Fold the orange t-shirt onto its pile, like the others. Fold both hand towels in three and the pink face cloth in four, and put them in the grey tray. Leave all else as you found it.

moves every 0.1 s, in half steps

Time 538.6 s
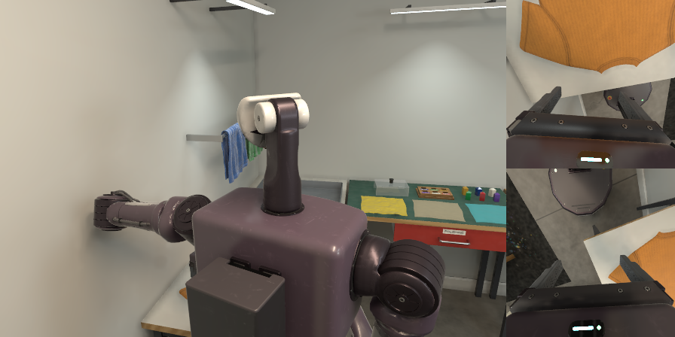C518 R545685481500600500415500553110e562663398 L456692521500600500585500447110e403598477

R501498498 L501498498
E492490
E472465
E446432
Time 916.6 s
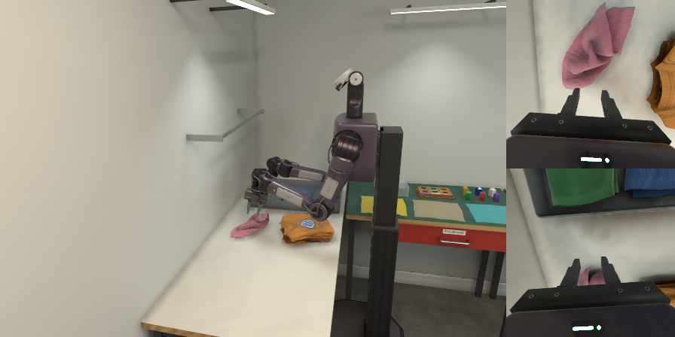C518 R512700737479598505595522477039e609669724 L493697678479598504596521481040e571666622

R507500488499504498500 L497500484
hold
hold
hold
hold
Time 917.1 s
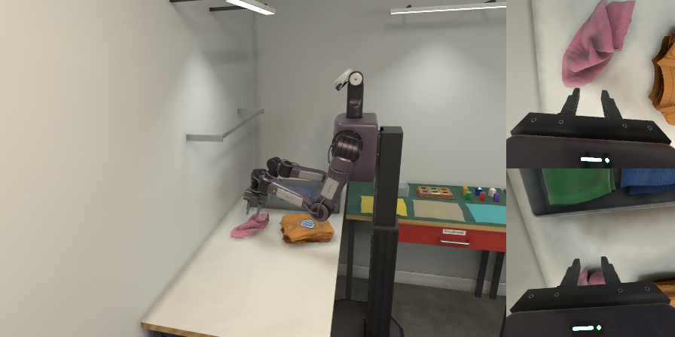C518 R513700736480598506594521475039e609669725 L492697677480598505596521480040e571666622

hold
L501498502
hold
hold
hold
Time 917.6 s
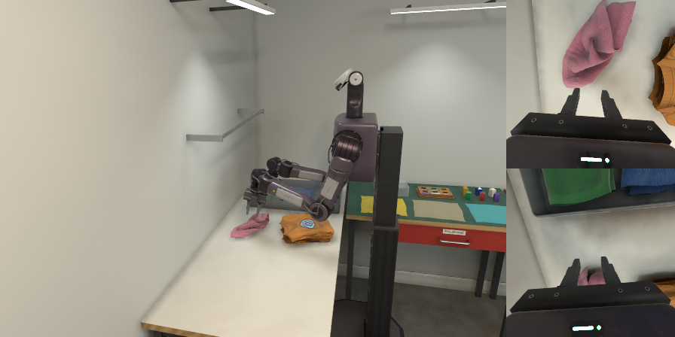C518 R513700736480598505595521475039e609669725 L492697677480598504596521480040e571666622

L489502497499496498500
L476506495501490496500
L460510493500484492500
L450514492499480490500
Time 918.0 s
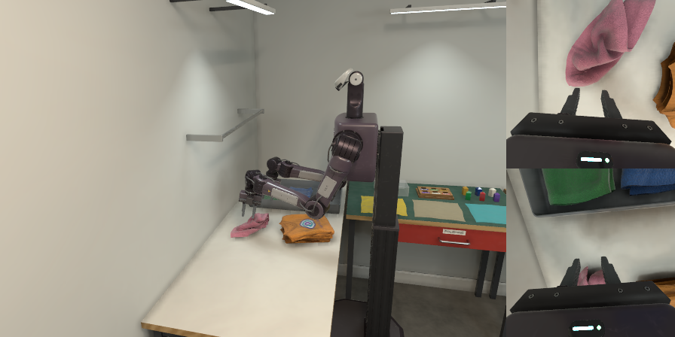C518 R513700736480598505595521475039e609669725 L485699676484599502598516489040e566664624

L446516493501478489500
L448518492500476487500
L453520495498474486500
L458522498498472486500
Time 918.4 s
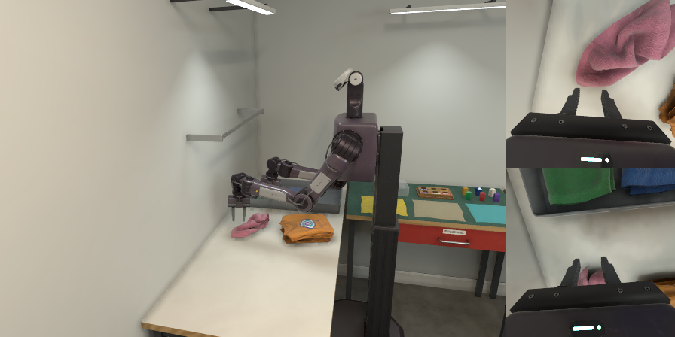C518 R513700736480598505595521475039e610669725 L473704675495600499600505508040e554657628

L463530501500474487500
L466538504503478489500
L476536503504482491500
L490526501502486493500
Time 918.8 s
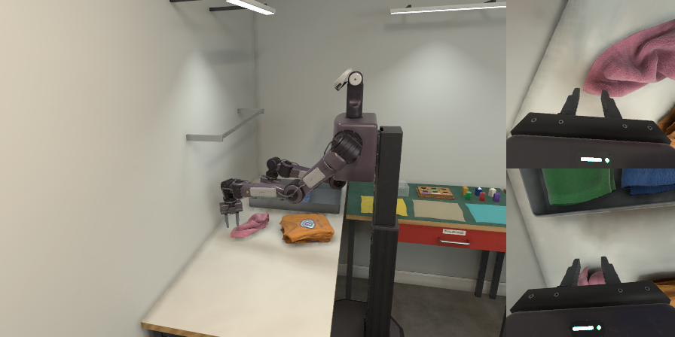C518 R513700736480598505595521475039e610669725 L467711676503600500597497522040e544648632

L499512498501492496500
L504502499
hold
hold
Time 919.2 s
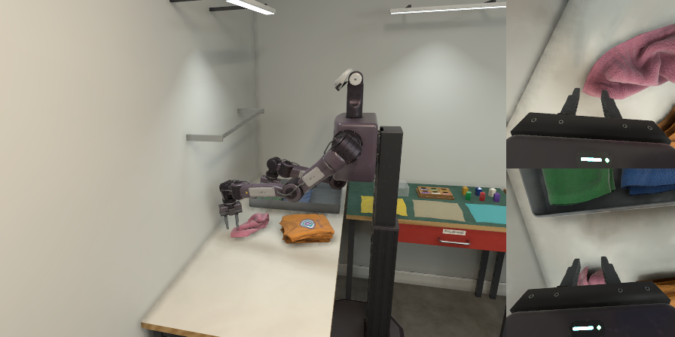C518 R513700736480598505595521475039e610669725 L466713676505600501596495526040e543646632

L501504498
L501512498500504500500
L503520497501506502500
L505526496502508501500
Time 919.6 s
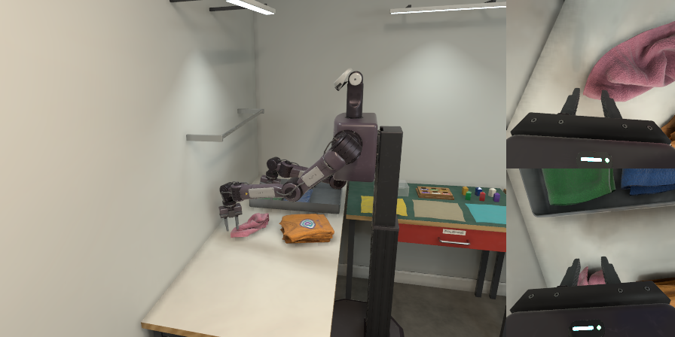C518 R513700736480598505595521475039e610669725 L466717676505600501597495523040e542646632

L505530496502510499500
L503528497500508500500
L505522496500506500500
L505514496501506502500
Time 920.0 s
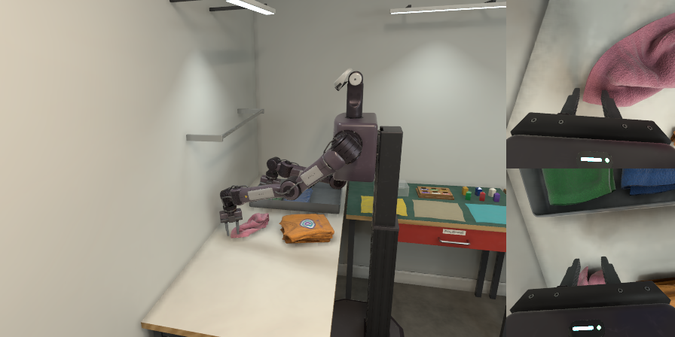C518 R513700736480598505595521475039e610669725 L467722675505600501598494518040e540644632

hold
L504500499
hold
hold
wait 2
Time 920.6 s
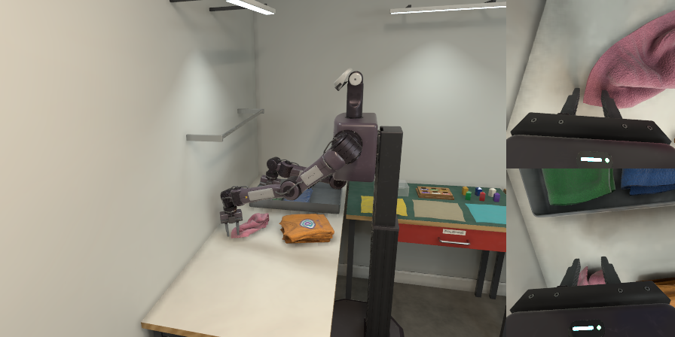C518 R513700736480598505595521475039e610669725 L467723676505600501599495516040e540644632

L505496496
hold
hold
hold
L504498499
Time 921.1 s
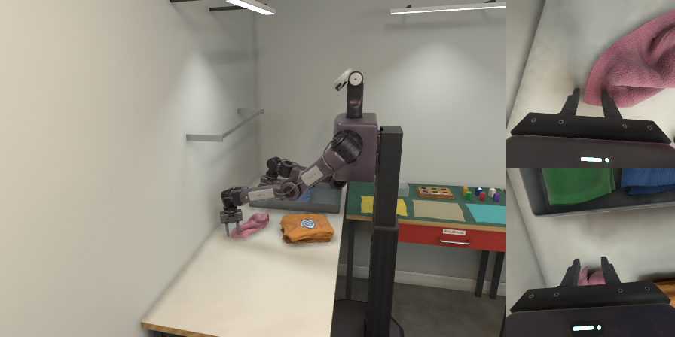C518 R513700736480598505595521475039e610669725 L467723675505600501599495516040e541645632

L504500499
L504502499
L504502499
hold
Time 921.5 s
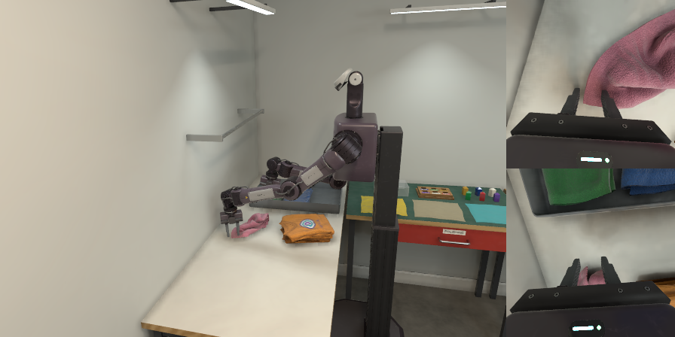C518 R513700736480598505595521475039e610669725 L467724675505600501599495516040e540644632

L503500497
L503502497
hold
hold
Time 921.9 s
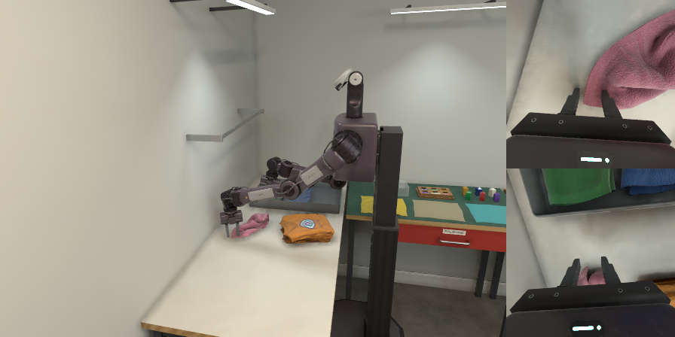C518 R513700736480598505595521475039e610669725 L467725675505600501599495516040e540644632

L504502499
L506502498500500500495
hold
L508502498500500500490
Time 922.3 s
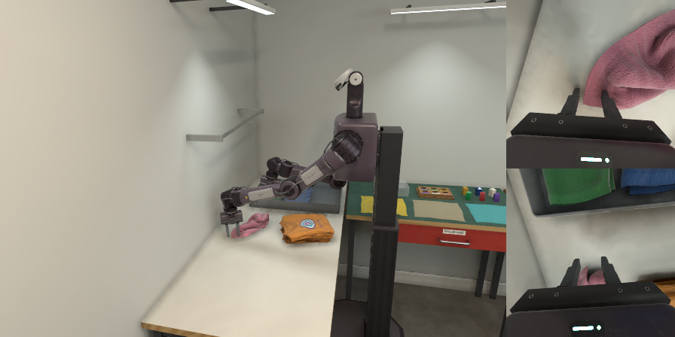C518 R513700736480598505595521475039e610669725 L467725675505600501599495516040e540644632

L510502499
L512502499500500500485
hold
L508502498500500500495
